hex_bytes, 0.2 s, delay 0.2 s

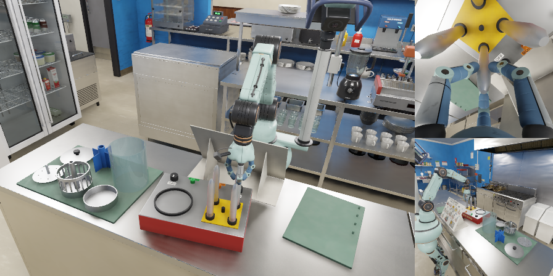R 129 630 808, 0 100 0, 9 0 100, 19, tips 0 -17 146, 15 9 147, -16 9 146. Base. Camera 852, 2 50 86, 100 -3 0

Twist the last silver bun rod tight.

800800800800800800CEC80080080080D8077F7800800800800800800
